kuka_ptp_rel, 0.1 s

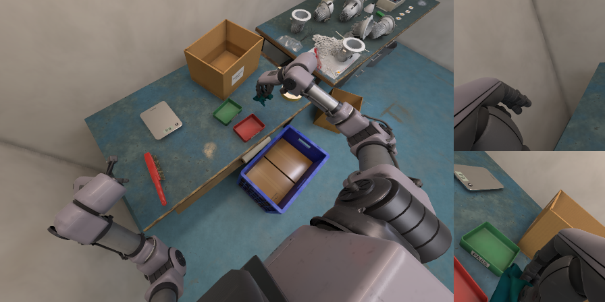R joints 4 60 107 62 -65 0, 498 -486 946, 0 0 -100, 97 26 0, 1, tips 15 40 124, 21 57 126, 5 55 126, -11 49 122, -29 51 110. L joints 20 -1 125 151 103 -139, 538 236 996, 28 -3 -96, -57 -81 -14, 96, tips 15 12 123, 26 -105 124, 5 -106 125, -16 -106 122, -40 -102 103. Torso joints 439. Base. Camera 204 -34 1526, 28 -23 -93, -62 -78 0

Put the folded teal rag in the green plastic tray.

R: PTP_REL {A1 0.26, A2 -0.32, A3 -0.06, A4 -0.19, A5 -0.27, A6 -0.08}
R: GRIP(0.0)
L: PTP_REL {A1 0.14, A2 0.16, A3 -0.12, A4 0.13, A5 0.02, A6 0.07}
SET_base({forward -0.1, left 9.3, turn_left 0.00})
